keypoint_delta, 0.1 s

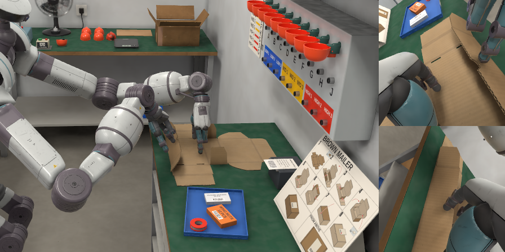R -42 876 1758, 46 85 -25, 24 15 96, 69, tips 22 2 153, 28 129 153, 9 55 93. L 75 923 1875, -3 99 11, -22 -12 97, 61, tips 22 -3 154, 23 -114 155, 9 -54 93. Base. Camera 952, 2 41 91, 100 -4 0

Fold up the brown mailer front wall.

R483500497498500503497500494i497492501m500500500 L501513496497494513498502505t500500500i500497500m500500500 B500500500
